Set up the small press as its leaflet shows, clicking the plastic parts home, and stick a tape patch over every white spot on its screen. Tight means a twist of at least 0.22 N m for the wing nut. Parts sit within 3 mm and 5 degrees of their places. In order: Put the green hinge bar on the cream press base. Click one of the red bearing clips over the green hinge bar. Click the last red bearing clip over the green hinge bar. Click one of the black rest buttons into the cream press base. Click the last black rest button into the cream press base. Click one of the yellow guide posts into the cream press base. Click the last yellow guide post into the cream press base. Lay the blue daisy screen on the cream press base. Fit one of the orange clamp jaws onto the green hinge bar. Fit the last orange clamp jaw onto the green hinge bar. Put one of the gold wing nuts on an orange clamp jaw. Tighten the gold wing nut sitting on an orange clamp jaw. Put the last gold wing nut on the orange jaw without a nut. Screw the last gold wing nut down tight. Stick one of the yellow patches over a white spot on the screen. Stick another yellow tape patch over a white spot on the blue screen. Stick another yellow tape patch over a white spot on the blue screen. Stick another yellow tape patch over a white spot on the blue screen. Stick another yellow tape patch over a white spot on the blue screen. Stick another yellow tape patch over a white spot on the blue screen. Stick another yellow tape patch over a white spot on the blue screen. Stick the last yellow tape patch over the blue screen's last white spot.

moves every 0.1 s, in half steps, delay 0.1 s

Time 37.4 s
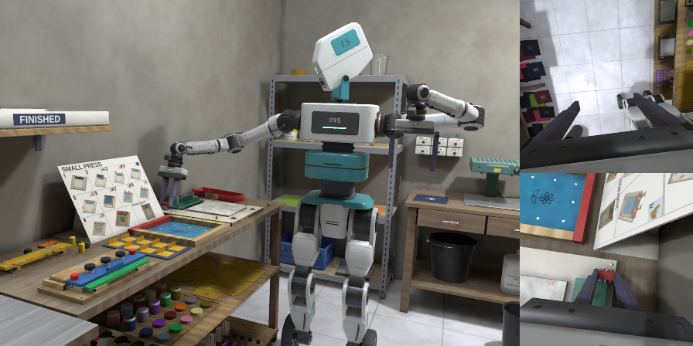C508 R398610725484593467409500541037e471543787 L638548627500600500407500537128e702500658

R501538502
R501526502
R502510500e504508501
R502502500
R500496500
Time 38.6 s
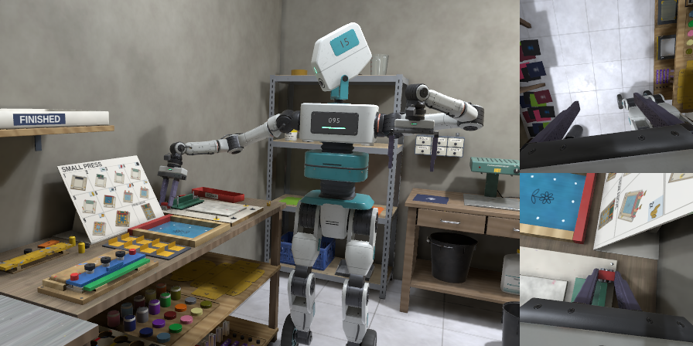C508 R398610725485593467409500541050e471544788 L637548627500600500407500537128e702501659

R501496502
R503490503
R503476505
R502462507
R507444514
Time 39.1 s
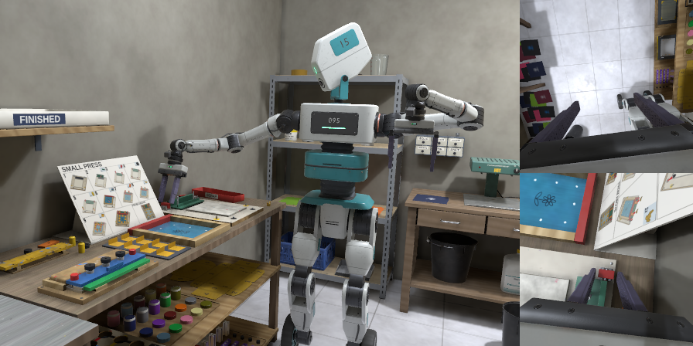C508 R398606725485593467409500542050e471543789 L637548627500600500407500537128e702501659

R514434528502498500503
R528450552504494501500
R541472576504492501500
R549490595506492501500
R549500603507488504500
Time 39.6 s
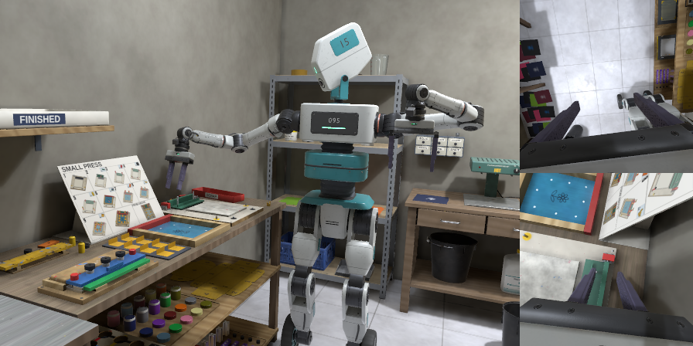C508 R405593739485594469407497538053e477543798 L637548627500600500407500537128e702501659

R538502604515476508500
R522504602524462510500
R503504596532448512500
R490504590536440511500e502476515
R485502587539436510500e495486503
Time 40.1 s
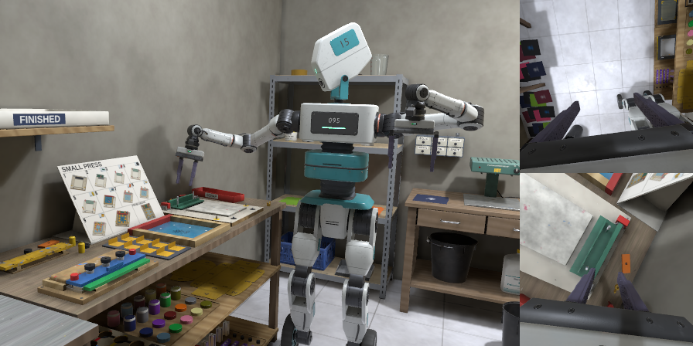C508 R411593770483598485402483495053e489543810 L637548627500600500407500537128e702500659

R483502586539434508500e498494501
R483502586538434503500e496492501
R485502585537436499500e496496499
R486510573533444498500e500496502
R489526559528456497500e503500503
